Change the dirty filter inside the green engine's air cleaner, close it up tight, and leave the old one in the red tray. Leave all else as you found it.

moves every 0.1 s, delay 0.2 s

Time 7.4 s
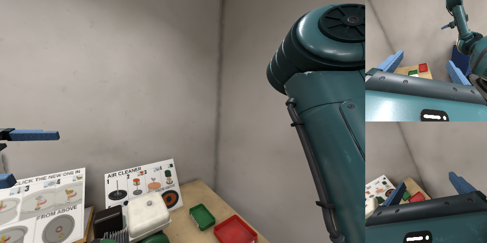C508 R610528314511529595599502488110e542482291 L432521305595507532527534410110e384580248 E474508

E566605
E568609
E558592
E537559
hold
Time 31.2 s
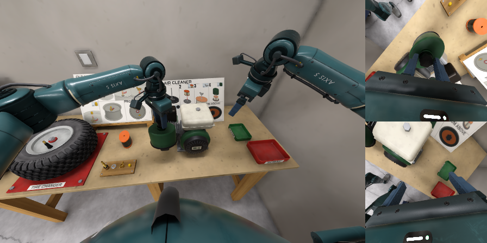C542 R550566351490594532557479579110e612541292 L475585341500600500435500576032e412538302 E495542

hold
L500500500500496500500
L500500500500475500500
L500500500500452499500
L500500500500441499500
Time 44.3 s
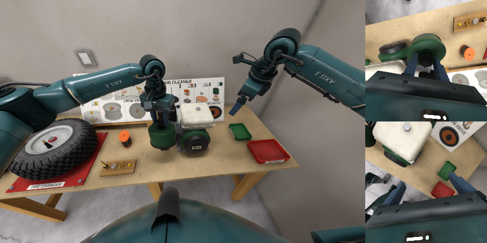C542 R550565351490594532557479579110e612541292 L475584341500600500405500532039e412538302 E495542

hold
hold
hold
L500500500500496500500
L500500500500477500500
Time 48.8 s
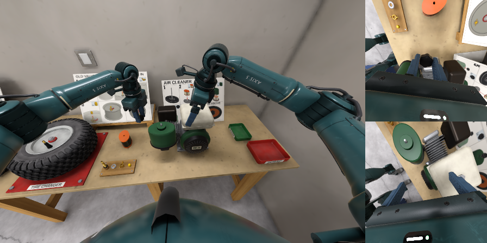C542 R498574344471595509510494599110e581546313 L445598361500600500526500597031e405545298 E495542

R456507494497487503500 L481550512500506501500
R465506495497490502500 L486552510501506501500
R481503497 L491550507501505500500
R494501499500498501500 L494548504501504500500
L497540502
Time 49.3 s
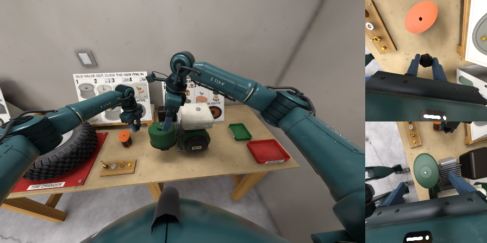C542 R478578341467594496490500600110e563547317 L435623368500600500536500593031e410556298 E495542

L499528501
L500514501
L500505500500500500500
hold
hold
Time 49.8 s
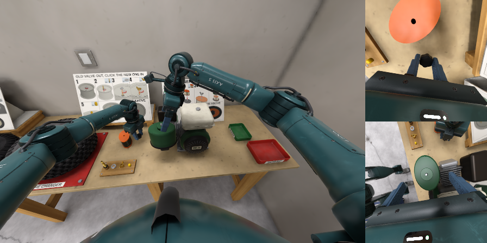C542 R478578342466594497490500599110e564547317 L434636368500600500538500592031e414562299 E495542

hold
R494510500 L501508500
R488521500500499500500 L501515500
R485529499 L501518500
R487531500500499500500 L500515500
R492530500 L500512500
R497529500 L500510500
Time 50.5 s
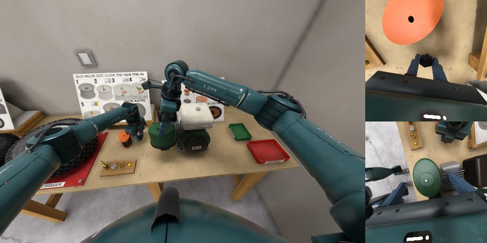C542 R473588341466594496488500599110e560552316 L434643368500600500538500593031e417565299 E495542

R500527499 L500506500
R501523500 L500502500
R500513500
hold
hold
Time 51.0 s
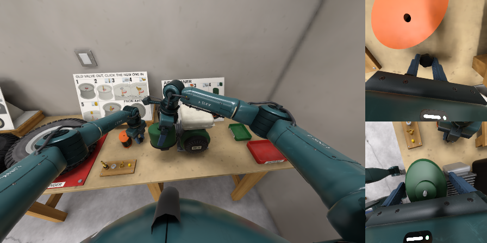C542 R472600341466594496488500599110e559558315 L434645368500600500538500593031e419566299 E495542

R500500500
R500500500500499500462 L500501500500500500521
hold
L500500500
L500498500
L500496501
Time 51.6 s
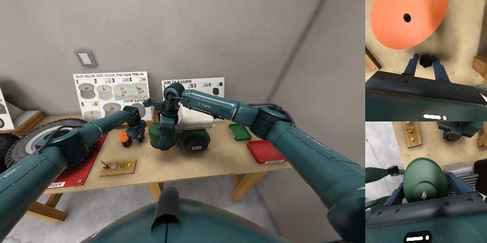C542 R472601341466594496488500599094e559558315 L434646368500600500538500593048e419566299 E495542

L500488500
L500479500
L499475500
L500477500
L500486500
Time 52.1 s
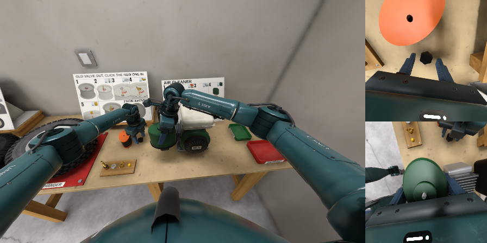C542 R472601341466594496488500599083e560558315 L434638368500600500538500592052e415563299 E495542

hold
hold
hold
R500486500 L500500500500500500490
R500471500
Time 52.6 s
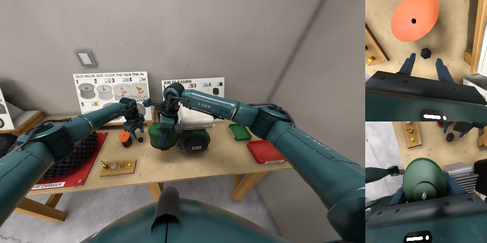C542 R472601341466594496488500599083e559558315 L434634368500600500538500593052e413561299 E495542

R499460501
R499456500 L500500500
R500453500
R501454500500501500500 L501499499500502500500
R503455500 L503490496500509500500
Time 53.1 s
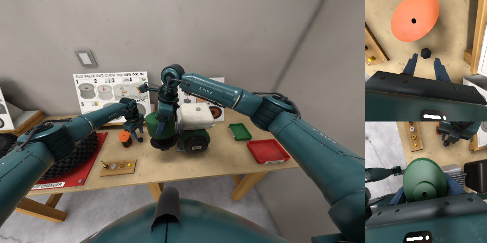C542 R472581341466594496487500599083e558548317 L434634368500600500538500593042e413561299 E495542

R509458500499503500500 L505479492500518500500
R526472498499508499500 L507469488500527500500
R543488497500513498500 L509463486499533500500
R553499497500515499500 L510460485499535501500
R555503497499516499500 L511460485499535500500
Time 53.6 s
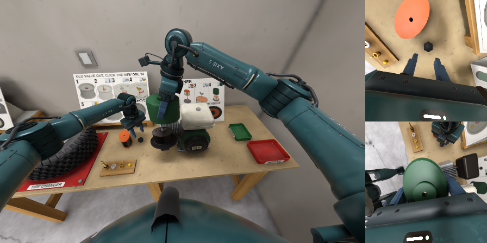C542 R485564341467595501502500600083e566540317 L438620363500600500574500568042e405556297 E495542

R554505496499516498500 L510461484499535500500
R555506495499516498500 L510460484500536500500
R555506496499516498500 L510460484500535500500
R555506496499516498500 L510461485499535500500
R554507496499516498500 L512465485499535500500
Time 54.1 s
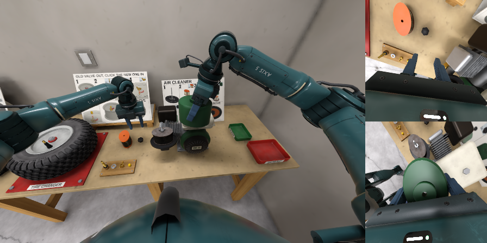C542 R511567339470595509528500596083e592543308 L442601355500600501599500515042e398546294 E495542

R555509497500517498500 L514467486499536500500
R552514500500518499500 L517472487499535501500
R549519503500518499500 L520476487499535501500
R544527506500518499500 L523481488500536500500
R538533508501518500500 L526486489500535500500
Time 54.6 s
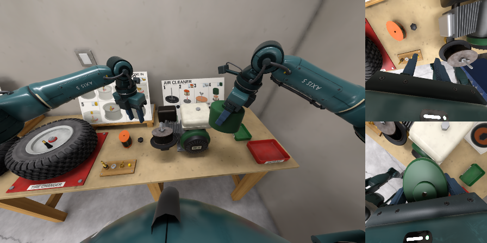C542 R539573339476596517557500582083e612545292 L450585348499600500588501452042e398539295 E495542

R531539511501519500500 L530491490499535500500
R526544514501519500500 L532495491499535500500
R520548517502517501500 L533501492500534500500
R516550518502516501500 L534504493500533500500
R514550518502516501500 L530506494500527500500
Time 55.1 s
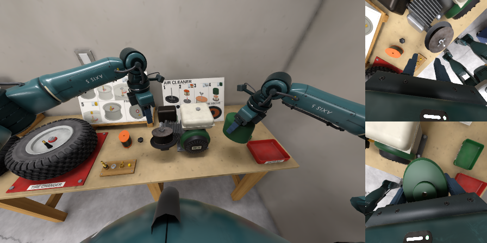C542 R555597346483595526582500557083e619550281 L468581342500600500536500407042e406537299 E495542

R512550517502516501500 L523505496500520500500
R509548514502513501500 L512504498500511500500
R507546510502509500500
R504537505
R500527501
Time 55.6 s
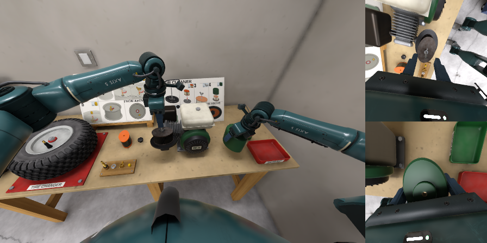C542 R561622353488594531593500537083e617559281 L476583341500600500512500401042e412537302 E495542

R499514500
R499505500500501500500
hold
hold
R500499500
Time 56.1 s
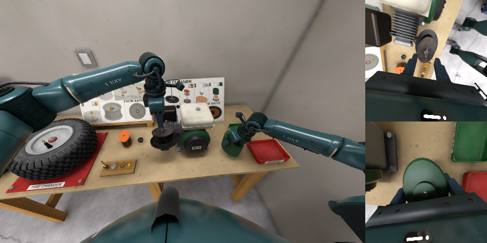C542 R561628354488594532593500536083e616562281 L476582341500600500512500401042e412537302 E495542

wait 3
R500508500 L500510500
R500516500 L500520500
R500518499500499500500 L500524500
R500514500 L500521501
R500512500e499501501 L500518500
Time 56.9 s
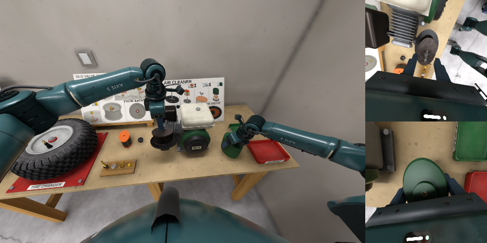C542 R561633354488594531593500536083e615564281 L476589341500600500512500401042e412541302 E495542

R500510500 L500515500
L499509500
hold
hold
L501500500
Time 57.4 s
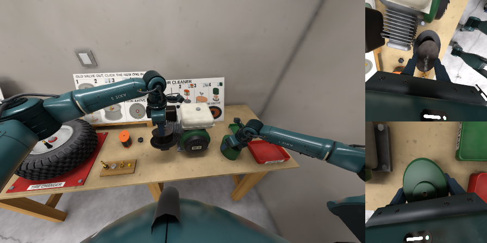C542 R561636354487594532593500536083e615564282 L476595341500600500512500401042e412544302 E495542

R500500500500500500500
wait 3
R500500500500500500527 L500500500500500500460
L500500500500500500460
L500500500500500500463
hold
hold
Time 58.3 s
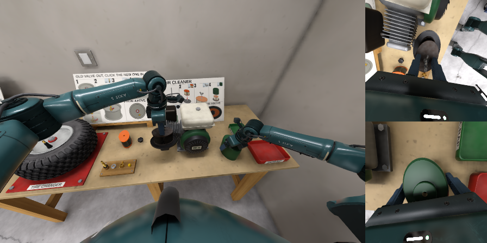C542 R561636354487594532593500536109e615564282 L476595341500600500512500401015e412544302 E495542

hold
L500500501500498500500
L500500500500481500500
R500501500 L500500500500460500500
L500500500500447500500
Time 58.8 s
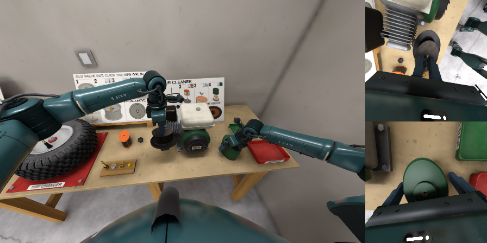C542 R561636354487594532593500536110e615564282 L476595341500600500522500403014e412544302 E495542

R500499499 L499500500500444499500
R500489499 L499500500501443499500
R500477500 L500500500501442500500
R500466501 L500500500500442500500
R500459501 L500500500500443499500
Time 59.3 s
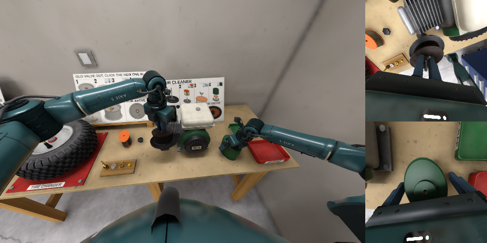C542 R561632354487594532593500536110e616563281 L475595341500600500594500466013e412545302 E495542

R499455500500499499500 L500500500500443499500
R498454500500497499500 L500500500500443499500
R496452499500493497500 L500500500500443499500
R493452498501488495500 L500500500501443499500
R491453498502484494500 L500501500501444499500
